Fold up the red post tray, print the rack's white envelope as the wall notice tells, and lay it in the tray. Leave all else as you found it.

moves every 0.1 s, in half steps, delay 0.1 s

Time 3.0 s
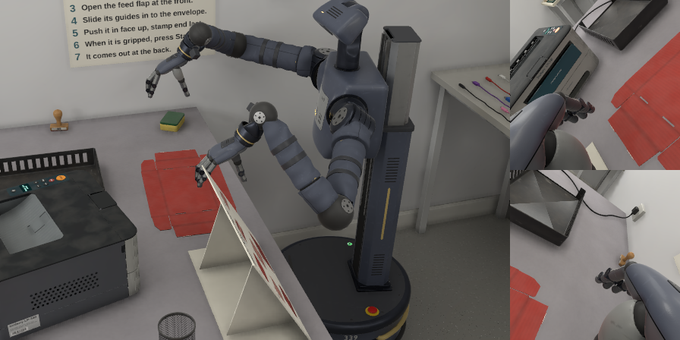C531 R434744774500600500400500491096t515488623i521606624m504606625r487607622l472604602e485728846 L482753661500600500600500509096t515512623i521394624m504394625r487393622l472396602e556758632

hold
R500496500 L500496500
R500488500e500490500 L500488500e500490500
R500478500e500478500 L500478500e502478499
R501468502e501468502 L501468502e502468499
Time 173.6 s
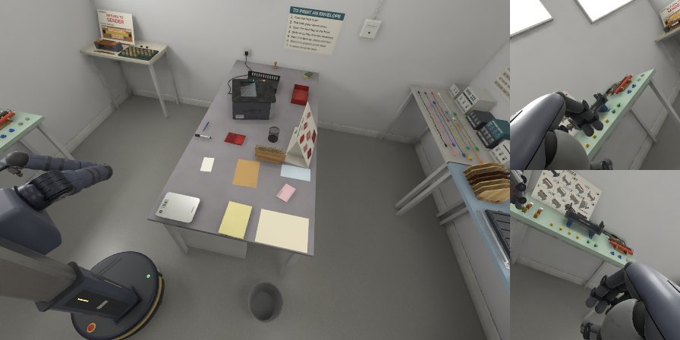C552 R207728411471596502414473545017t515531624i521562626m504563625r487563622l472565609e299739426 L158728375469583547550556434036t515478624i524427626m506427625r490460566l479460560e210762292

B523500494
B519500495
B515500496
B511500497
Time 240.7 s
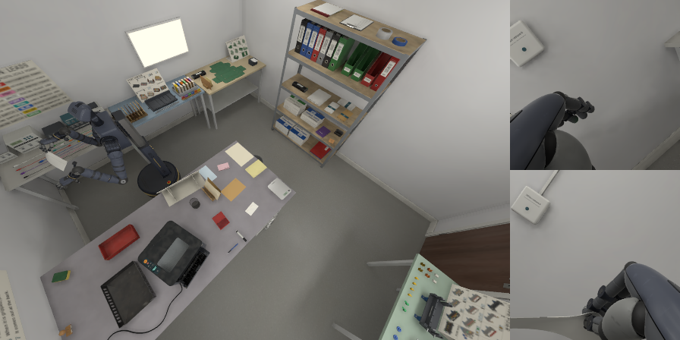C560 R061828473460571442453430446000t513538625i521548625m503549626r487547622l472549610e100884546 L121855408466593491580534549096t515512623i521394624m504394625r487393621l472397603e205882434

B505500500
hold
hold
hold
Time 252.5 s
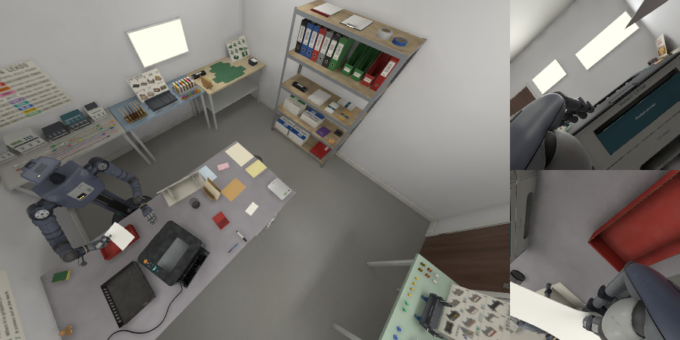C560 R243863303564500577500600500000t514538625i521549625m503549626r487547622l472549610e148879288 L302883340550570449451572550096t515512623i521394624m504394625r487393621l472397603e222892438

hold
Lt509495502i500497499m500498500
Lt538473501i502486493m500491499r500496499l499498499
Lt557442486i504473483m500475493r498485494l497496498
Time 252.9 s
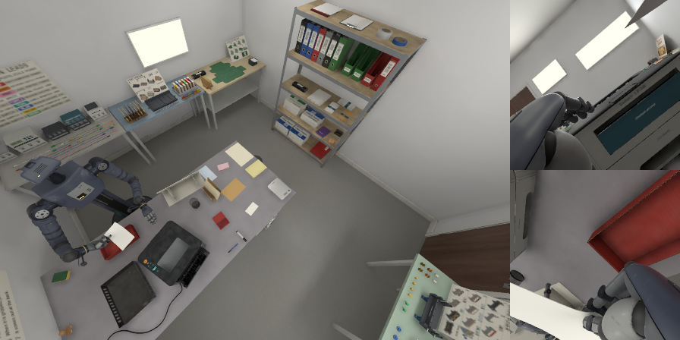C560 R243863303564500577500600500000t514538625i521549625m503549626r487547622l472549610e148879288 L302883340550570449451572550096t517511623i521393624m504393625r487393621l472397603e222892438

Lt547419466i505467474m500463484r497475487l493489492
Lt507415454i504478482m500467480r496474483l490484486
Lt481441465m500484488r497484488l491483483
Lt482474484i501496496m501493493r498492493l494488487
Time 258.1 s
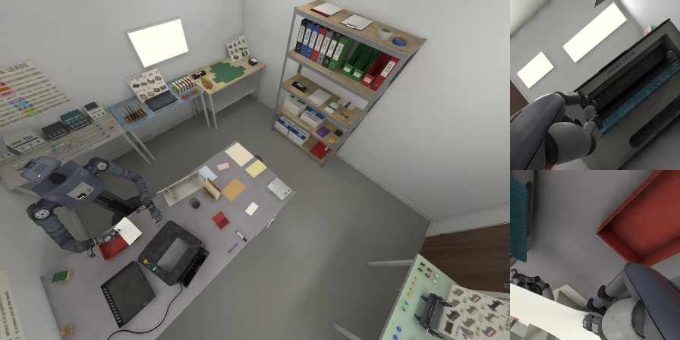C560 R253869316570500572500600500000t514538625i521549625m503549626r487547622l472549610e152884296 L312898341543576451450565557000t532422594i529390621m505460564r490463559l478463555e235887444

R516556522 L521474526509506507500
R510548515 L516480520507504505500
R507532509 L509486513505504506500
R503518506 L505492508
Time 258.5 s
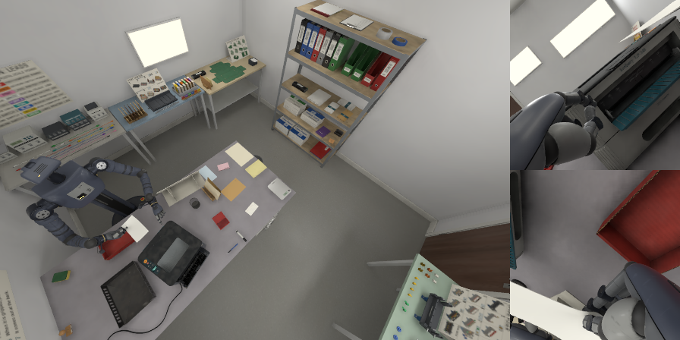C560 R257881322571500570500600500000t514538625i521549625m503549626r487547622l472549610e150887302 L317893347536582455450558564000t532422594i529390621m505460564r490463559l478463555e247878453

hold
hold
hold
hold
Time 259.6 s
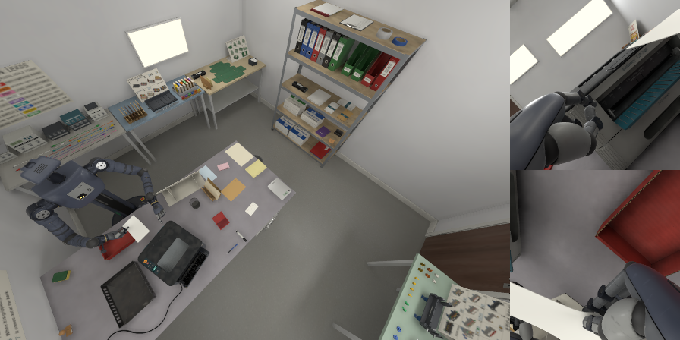C560 R258882323571500570500600500000t514538625i521549625m503549626r487547622l472549610e150887303 L317892348535582455449557565000t532422594i529390621m505460564r490463559l478463555e248877454

R522518482510486519500
R526522479513484525500
R528524479512484523500
R541522472507490513500
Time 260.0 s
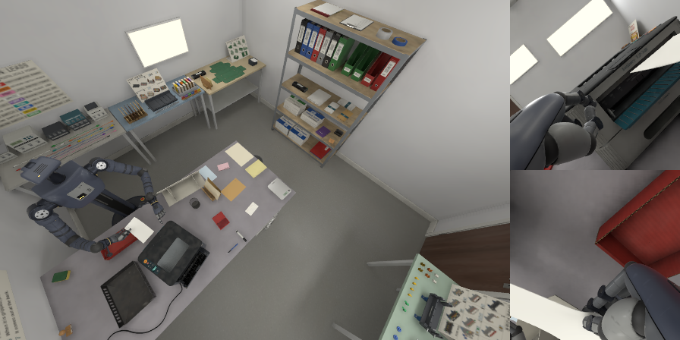C560 R263887319562504578483598508000t514538625i521549625m503549626r487547622l472549610e162883297 L317892348535582455449557565000t532422594i529390621m505460564r490463559l478463555e248877453

R557522464
R559520464500500502500
R551516471500500504500
R534518480500502504500
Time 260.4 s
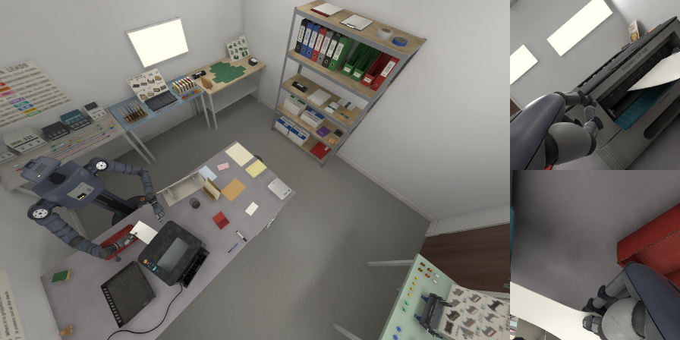C560 R273891312560505579480598509000t514538625i521549625m503549626r487547622l472549610e172879296 L317892348535582455449557565000t532422594i529390621m505460564r490463559l478463555e248877453

R517524490500502504500
R509526493498500498500
R509522493495500490500
R513516493495502488500
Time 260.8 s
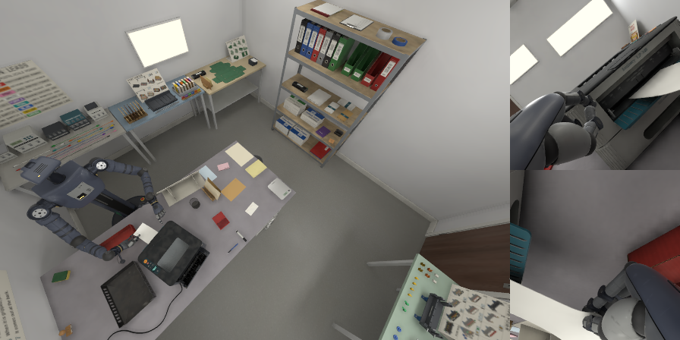C560 R278896310560505580481598508000t514538625i521549625m503549626r487547622l472549610e177876296 L317892348535582455449557565000t532422594i529390621m505460564r490463559l478463555e248877453

R519510490495502488500
R525504485495500488500
R524502483495500490500
R515500490
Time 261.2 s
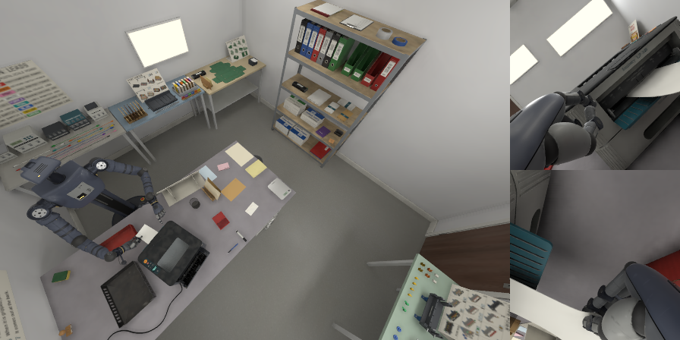C560 R283898307561502579490599505000t514538625i521549625m503549626r487547622l472549610e180875296 L317892348535582455449557565000t532422594i529390621m505460564r490463559l478463555e248877454

hold
R500500500
hold
L500500498
L499502492500494500500
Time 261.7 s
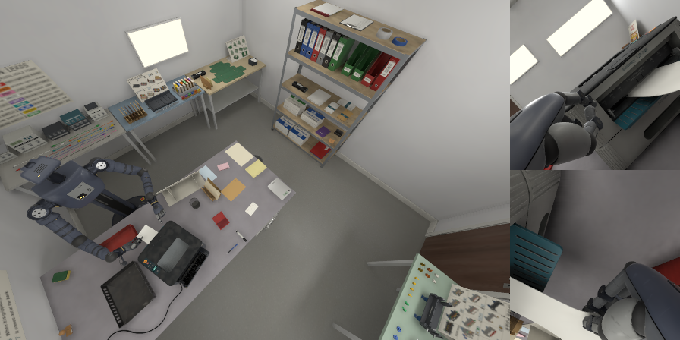C560 R284898306561503579490599504000t514538625i521549625m503549626r487547622l472549610e181875296 L317892348535582455450557565000t532422594i529390621m505460564r490463559l478463555e248877453

L497506486500486498500
L494508481500480498500
L494510477500474500500
L493512475500472500500e442538426
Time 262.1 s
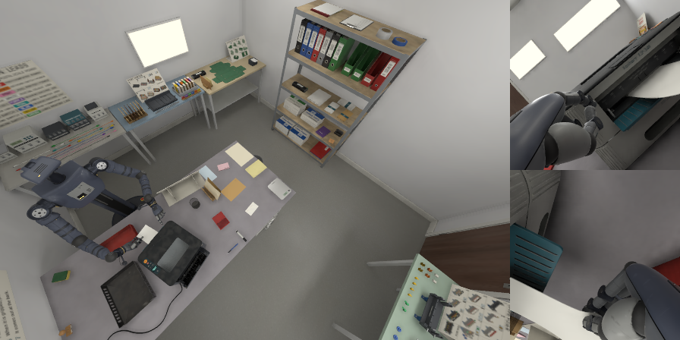C560 R284898306561503579490599504000t514538625i521549625m503549626r487547622l472549610e181875296 L317893345539582458444558560000t532422594i529390621m505460564r490463559l478463555e242883446

L493512475502472500500e448526429
L493512475502470500500e455518432
L495514474500472498500e466510441
L508522477500484498500e494500464
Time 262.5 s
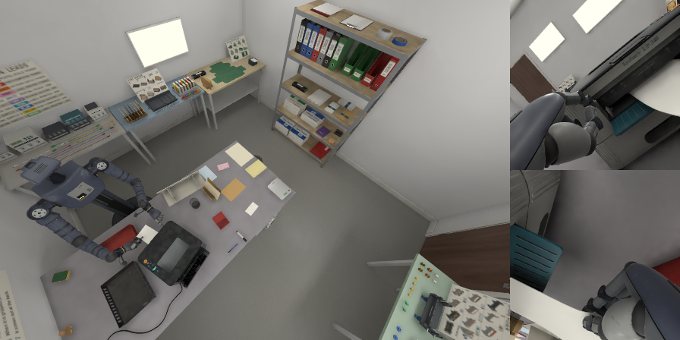C560 R284898306561503579490599504000t514538625i521549625m503549626r487547622l472549610e181875296 L316897339548582469431557545000t532422594i529390621m505460564r490463559l478463555e229889428

L524530479e523490486
L529530485e532486497
L521524492e530486501
L513516493e524490502
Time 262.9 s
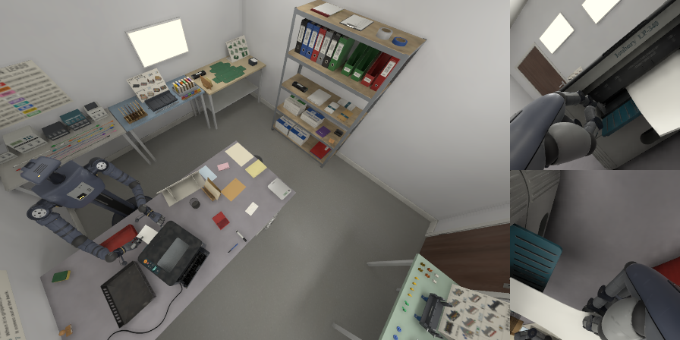C560 R284898306561503579490599504000t514538625i521549625m503549626r487547622l472549610e181875296 L320902335550582471430558542000t532422594i529390621m505460564r490463559l478463555e233888426

L511514493e518492500
L512512495500504502500
L508504495500508502500
L501502490500518500500
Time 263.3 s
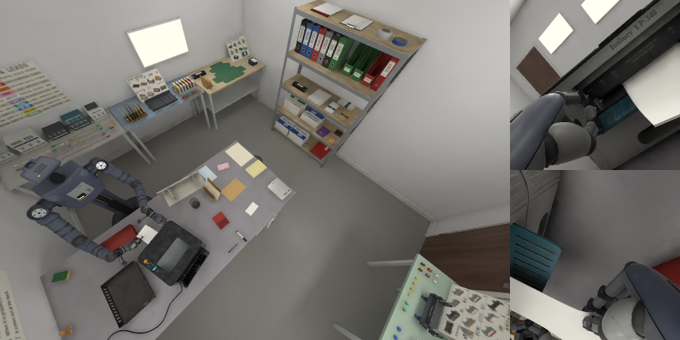C560 R284898306561503579490599504000t514538625i521549625m503549626r487547622l472549610e181875296 L323905334549582470431558543000t532422594i529390621m505460564r490463559l478463555e239885427

L496500482500528500500i501500500
L493500475500532500500
L491500473500532500500
L492500477500528502500
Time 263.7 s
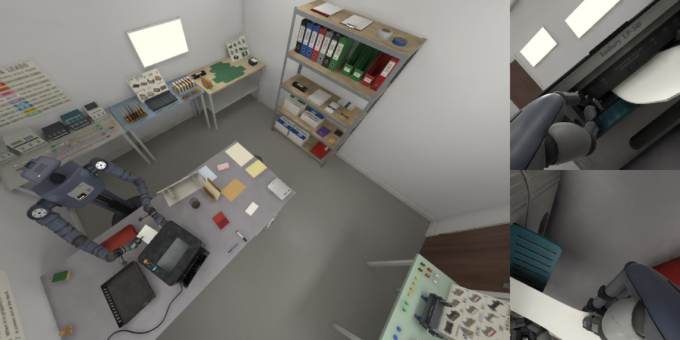C560 R284898306561503579490599504000t514538625i521549625m503549626r487547622l472549610e181875296 L322905329543581461441558556000t532422594i528390621m505460564r490463559l478463555e248880432

L494500483500522502500i502499500
L497500488500514500500
L497498494500510500500
L499494506
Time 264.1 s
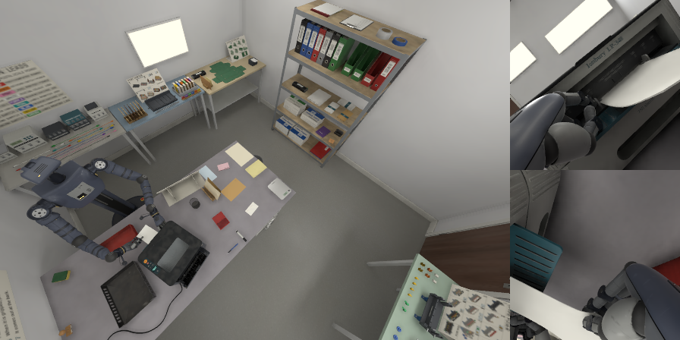C560 R284898306561503579490599504000t514538625i521549625m503549626r487547622l472549610e181875296 L321905326536582455449558564000t532422594i528390622m505460564r490463559l478463555e255874434

L496486519500504500500
L487474530500506500500
L482460538500508500500
L477448547500508500500i499500500
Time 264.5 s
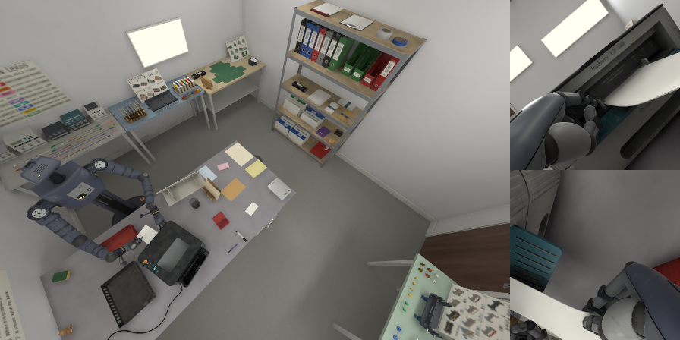C560 R284898306561502579490599504000t514538625i521549625m503549626r487547622l472549610e181875296 L319902329535582454451558565000t532422594i530390621m505460564r490463559l478463555e257872440

L471436553500508500500
L468420542500506500500
L468410525
L472414517
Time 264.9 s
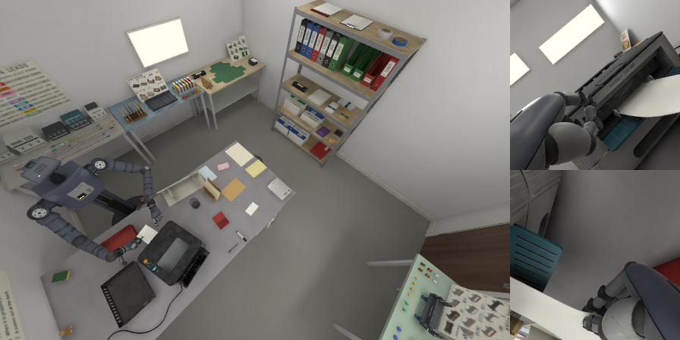C560 R284898306561503579490599504000t514538625i521549625m503549626r487547622l472549610e181875296 L312885340533581452455558568000t532422594i529390621m505460564r490463559l478463555e261864456

L475426515
L481442510
L487456507
L492476505
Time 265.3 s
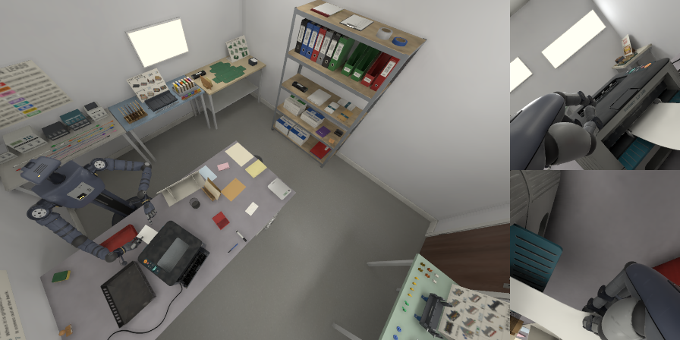C560 R284898306561502579490599504000t514538625i521549625m503549626r487547622l472549610e181875296 L307871342533582452455558568000t532422594i529390621m505460564r490463559l478463555e263860459

hold
hold
hold
R510500495
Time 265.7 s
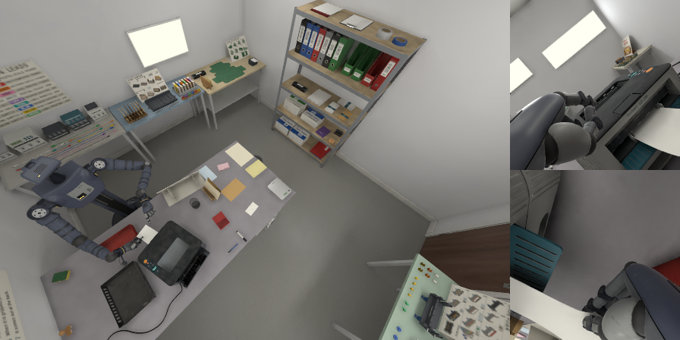C560 R284898306561503579490599504000t514538625i521549625m503549626r487547622l472549610e181875296 L306868343532582452455558568000t532422594i529390621m505460564r490463559l478463555e263859460

R519498488
R525498485
R525500485
R525500487
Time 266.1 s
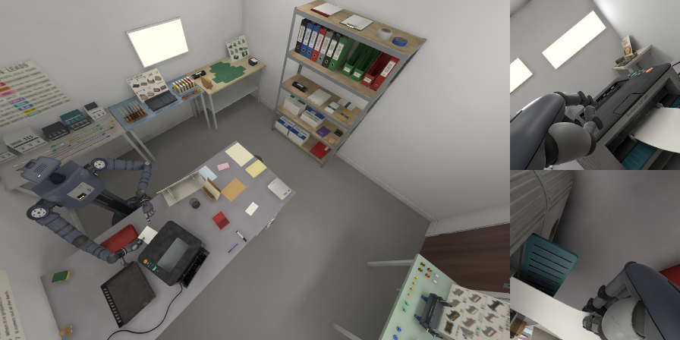C560 R289898303561502579490599504000t514538625i521549625m503549626r487547622l472549610e186871296 L306868343532582452455558568000t532422594i529390621m505460564r490463559l478463555e263859460

R523500488
R521500488
R519500488
R511500493
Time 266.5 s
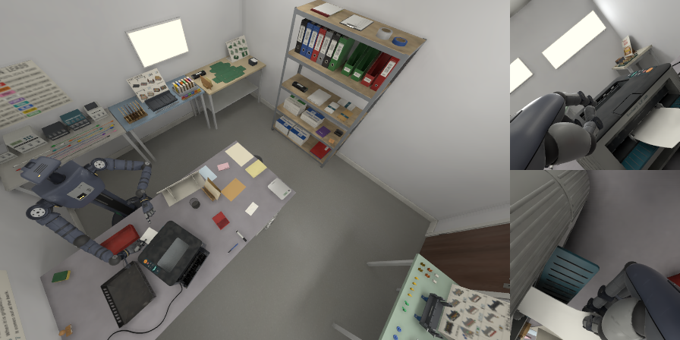C560 R293898301561502579491599504000t514538625i521549625m503549626r487547622l472549610e192866295 L306868343532582452455558568000t532422594i529390621m505460564r490463559l478463555e263859460

R504500498
hold
R500498500
hold
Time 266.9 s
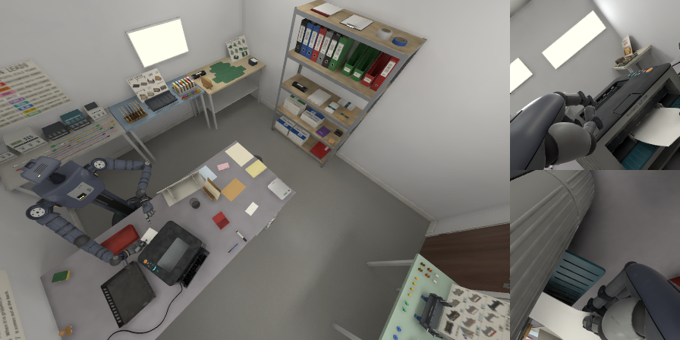C560 R294898300561502579490599504000t514538625i521549625m503549626r487547622l472549610e193865295 L306868343532582452455558568000t532422594i529390621m505460564r490463559l478463555e263859460

Rt501499499i500505501m500506500r499508501l498507501
Rt501486500i500517503m500523502r499520502l497522502
Rt501477499i500526501m500531501r498532501l500529500
Rt500479499i500525500m501522499r501520499l502524498
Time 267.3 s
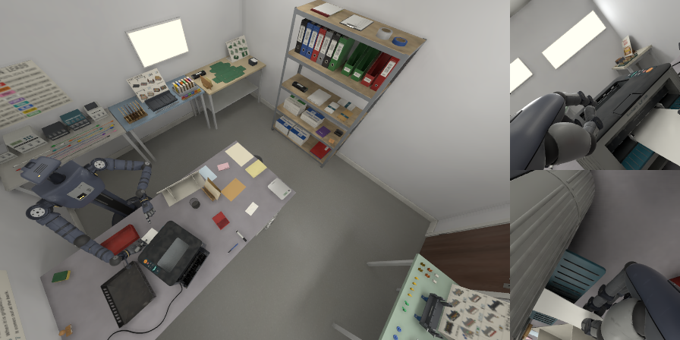C560 R294898300561503579490599504026t515526625i521563628m503570628r486567624l470569611e193865295 L306868343532582452455558568000t532422594i529390621m505460564r490463559l478463555e263859460

Ri500517498m501511497r502508498
Rt500495500i500509498r502505499l501506499
Rl501502500
hold
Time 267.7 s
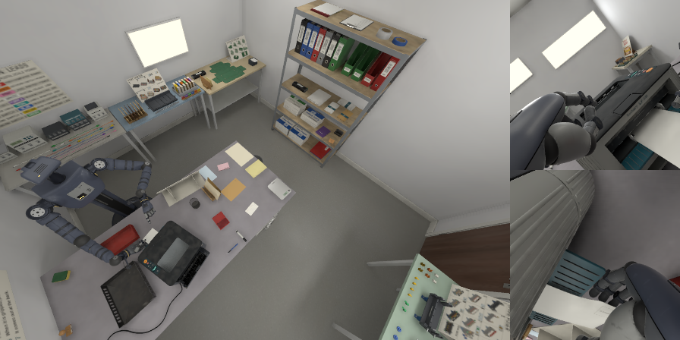C560 R294898300561503579490599504052t515513624i521580626m504581625r488579622l472583609e193865295 L306868343532582452455558568000t532422594i529390621m505460564r490463559l478463555e263859460

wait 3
R498500498
R493500491
R484498482
R471498473
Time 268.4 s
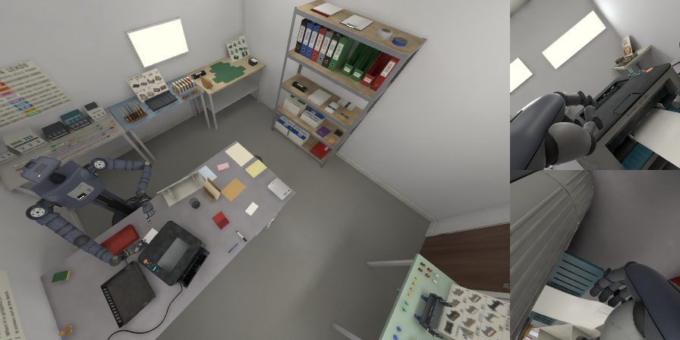C560 R293898299561503579490599504053t515513625i521580625m504581625r488580622l473583609e192866294 L306868343532582452455558568000t532422594i529390621m505460564r490463559l478463555e263859460

R458498468
R444498466
R440498468
R462500480
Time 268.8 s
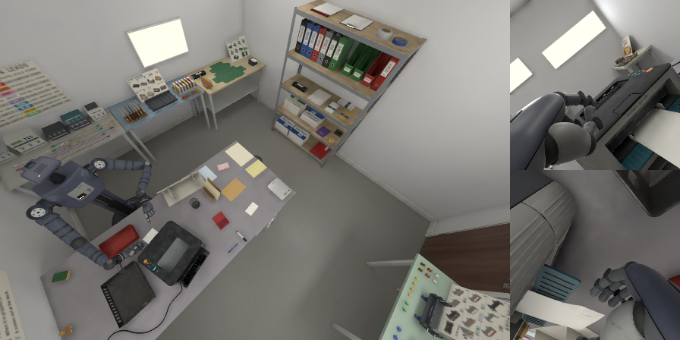C560 R284898293562503579490599504053t515513625i521580625m504581625r488580622l473583609e185868291 L306868343532582452455558568000t532422594i529390621m505460564r490463559l478463555e263859460

R487500493
hold
hold
hold
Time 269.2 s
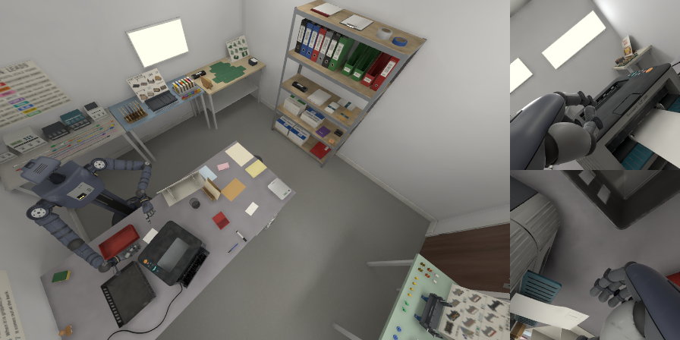C560 R279898290561503579490599504053t515513625i521580625m504581625r488581622l473583609e181870290 L306868343532582452455558568000t532422594i529390621m505460564r490463559l478463555e263859460

hold
R492476503 L498492502
R486450503500500498500 L494484505500498502500
R478426504 L491476507500496502500
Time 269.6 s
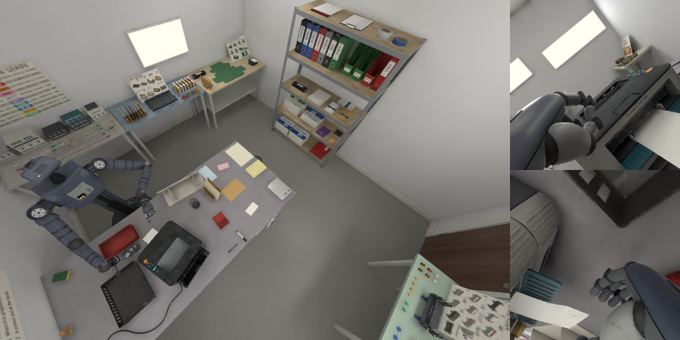C560 R279896290561502579490599504053t515513625i521580625m504581625r488581622l473583609e180870290 L306868343532582452455558568000t532422594i529390621m505460564r490463559l478463555e264859460

R472408505500498498500 L489474509500496500500
R470402505 L489472509500494500500
R473402507500498498500 L489470509500494502500
R472402505 L489470511500494502500
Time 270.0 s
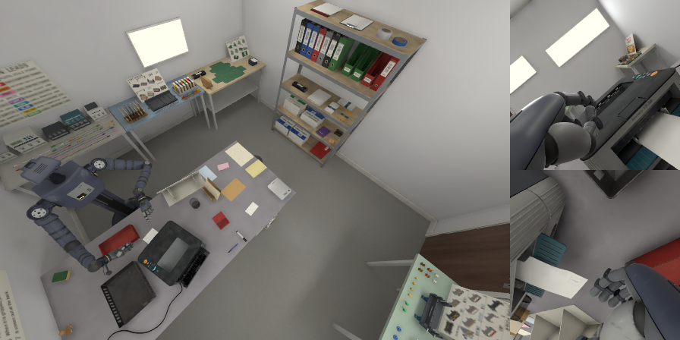C560 R273877291561502579491600504053t515513625i521580625m504581625r488581622l473583609e175870286 L304862345533582453452557566000t532422594i529390621m505460564r490463559l478463555e264858461

R470402505500500498500 L487474513500494500500
R469404507500500496500e491478473 L483478514500492500500
R465406508500498496500e482468460 L480482518500490502500
R449418509500498496500e461466454 L478492518500490502500
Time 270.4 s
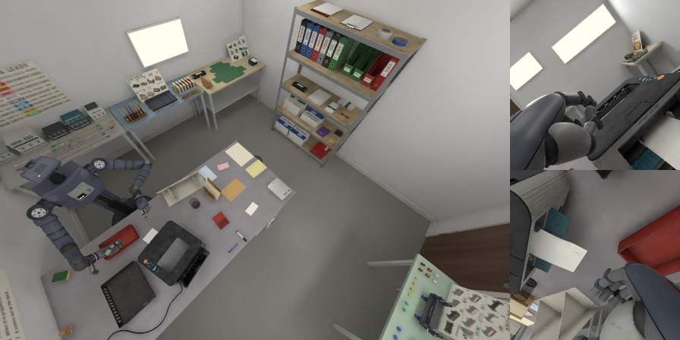C560 R267856292562502579493600503053t515513625i521580625m504581625r488581622l473583609e173867281 L301856348535582455448557564000t532422594i529390621m505460564r490463559l478463555e264858461

R431432513500498496500e443476458 L478500520500490502500
R415454519499496494500e431496475 L476504521500490502500
R408472520499496494500 L476506521500490502500
R413486517497496494500e421508492 L480506518500490502500
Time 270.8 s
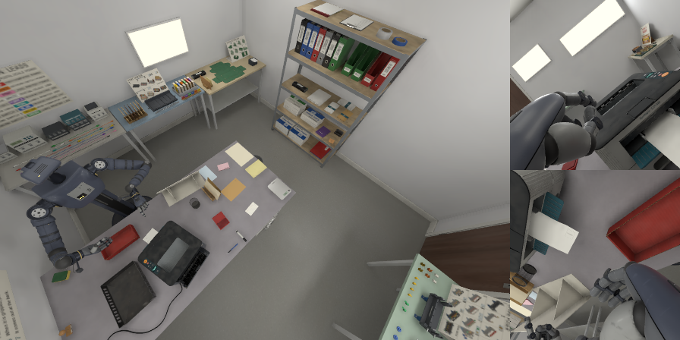C560 R252841295561501579496600502053t515513625i521580625m504581625r488581622l473583609e162862273 L296856352537583457442556559000t532422594i529390621m505460564r490463559l478463555e262860463

R423492516497496494500e416494487 L482508516502490502500
R441494512500498496500e429492489 L485506514502492500500
R457494509 L489504509500496500500
R476496504500498498500
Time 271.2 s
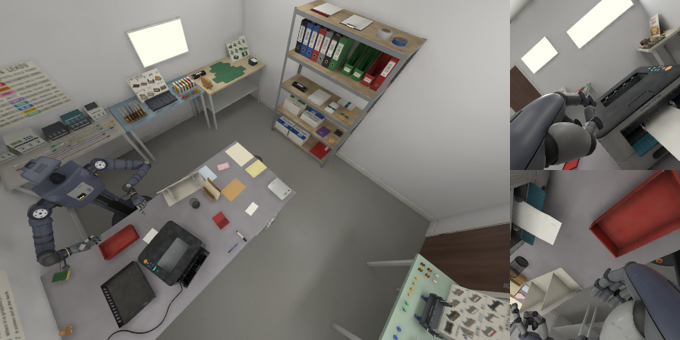C560 R235838299560500580500600500053t515513625i521580625m504581625r488581622l473583609e145862270 L292857356539583460438556555000t532422594i529390621m505460564r490463559l478463555e260862464

hold
hold
L500500500
hold
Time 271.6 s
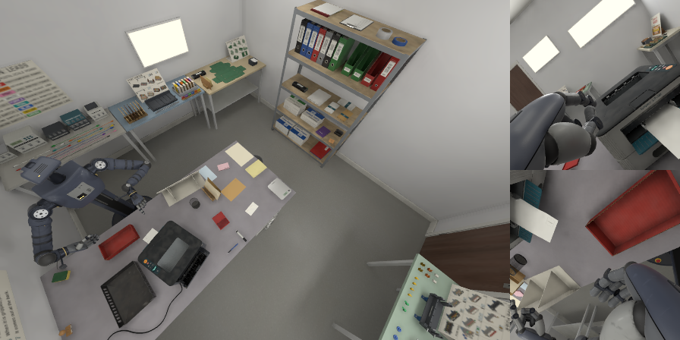C560 R233837299559500581500600500053t515513625i521580625m504581625r488581622l473583609e142862271 L292858357539583460438556555000t532422594i529390621m505460564r490463559l478463555e259862464

Le483524488
Le463552472
Le454564463
Le449562457
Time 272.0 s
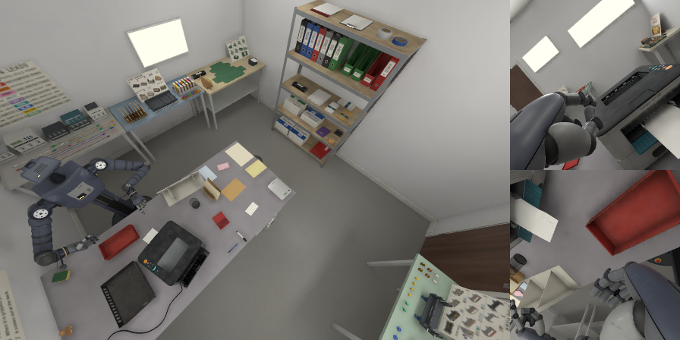C560 R233837299559500581500600500053t515513625i521580625m504581625r488581622l473583609e142862271 L292857357539583460438556555000t532422594i529390621m505460564r490463559l478463555e253871460

R500500500 Le445558451
Le442554446
Le439552440
Le439546434
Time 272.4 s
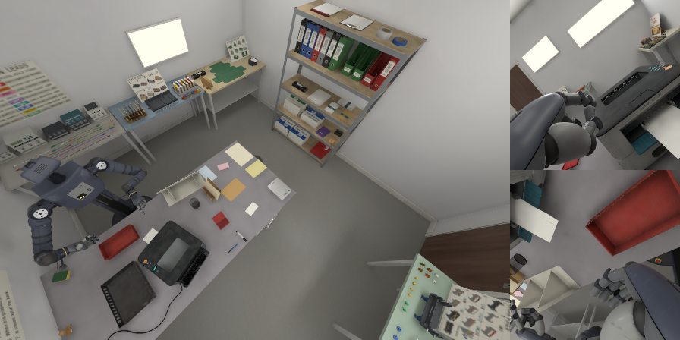C560 R233837299559500581500600500053t515513625i521580625m504581625r488581622l473583609e142862271 L292857357539583460438556555000t532422594i529390621m505460564r490463559l478463555e244881451

Le438538430
Le436532426
Le438524426
Le461512452
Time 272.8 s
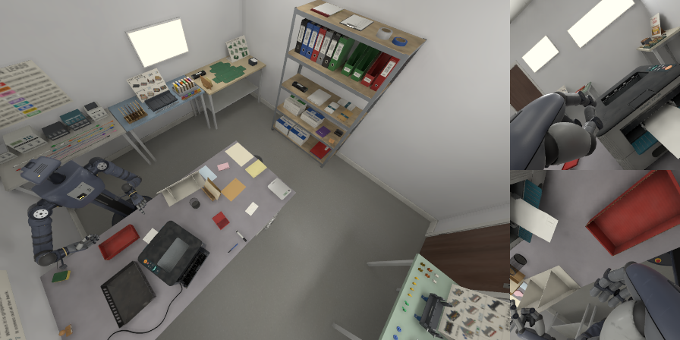C560 R233837299559500581500600500053t515513625i521580625m504581625r488581622l473583609e142862271 L292858357539583460438556555000t532422594i529390621m505460564r490463559l478463555e227891432

hold
hold
hold
hold
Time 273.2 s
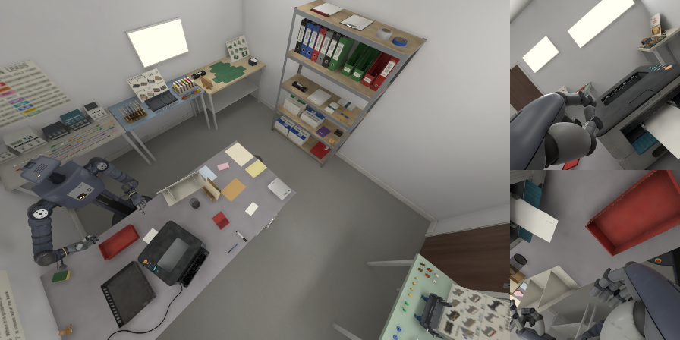C560 R233837299559500581500600500053t515513625i521580625m504581625r488581622l473583609e142862271 L292858357539583460438556555000t532422594i529390621m505460564r490463559l478463555e225891430

hold
B499500504
B498500510
B497500517
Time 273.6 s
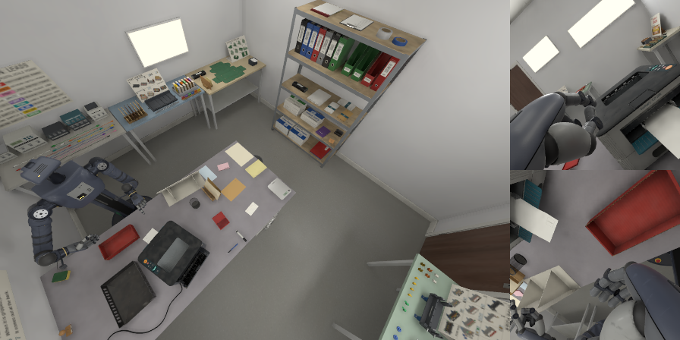C560 R233838299559500581500600500053t515513625i521580625m504581625r488581622l473583609e142862271 L292858357539583461437556555000t532422594i529390621m505460564r490463559l478463555e225891430

B495500523
L500500502 B493500530
R500500502 L500500502500498500500 B492500536
B491500542
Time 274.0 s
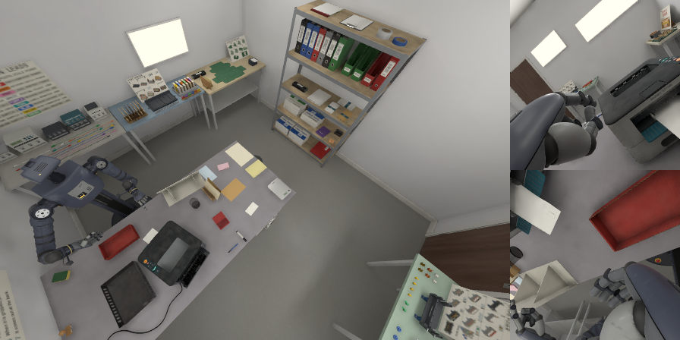C560 R237838306553500585500600500053t515513625i521580625m504581625r488581622l473583609e149862271 L292858367542583463434556550000t532422594i529390621m505460564r490463559l478463555e220891436

L500500502 B490500547
B489499552
R500498502 B488499557
B487499561
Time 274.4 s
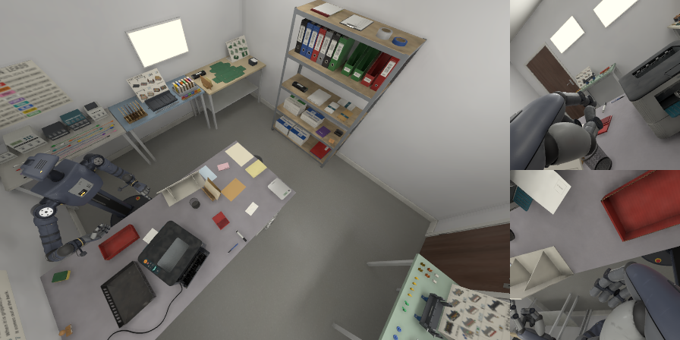C560 R245838320541500591500600500053t515513625i521580625m504581625r488581622l473583609e163862273 L291858389547583470427556540000t532422594i529390621m505460564r490463559l478463555e210891446

B486499565
L498500502 B485499570
B484499573
B484499576
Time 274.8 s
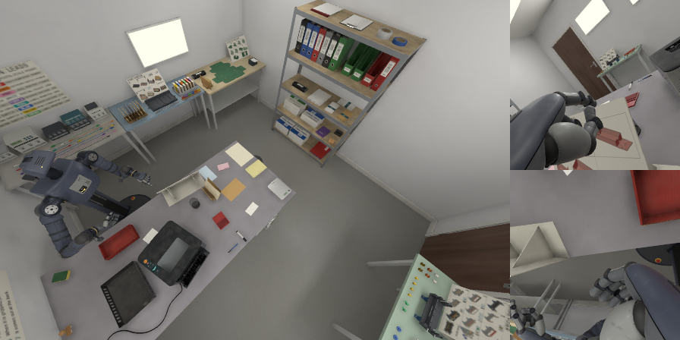C560 R253837345519500598500600500053t515513625i521580625m504581625r488581622l473583609e187862281 L282858423553583482420556522000t532422594i529390621m505460564r490463559l478463555e187891461

B483499579
R500500500 B483499581
B482498582
B482498583
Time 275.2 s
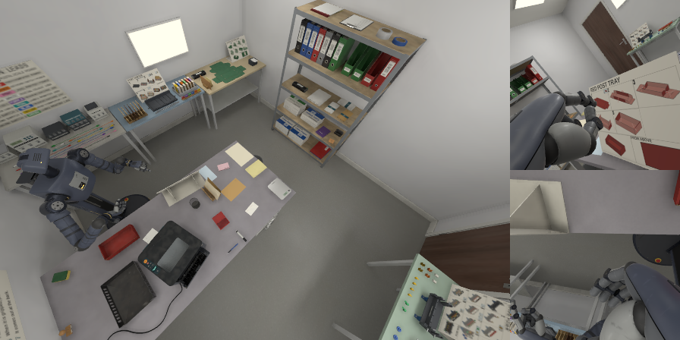C560 R256837373494500600500600500053t515513625i521580625m504581625r488581622l473583609e207862295 L264858455555583495417556502000t532422594i529390621m505460564r490463559l478463555e163891469

B482498583
B482498582
R500500500 B482498582
B483498581
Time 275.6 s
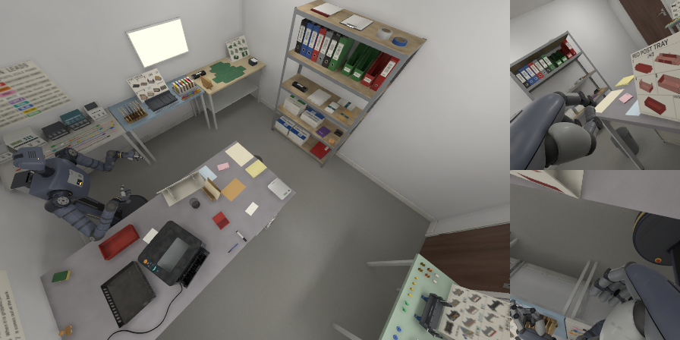C560 R250838402469500595500600500053t515513625i521580625m504581625r488581622l473583609e223862314 L238858484555583509419556481000t532422594i529390621m505460564r490463559l478463555e136891471

B483498579
B483498577
B484498574
B485499571
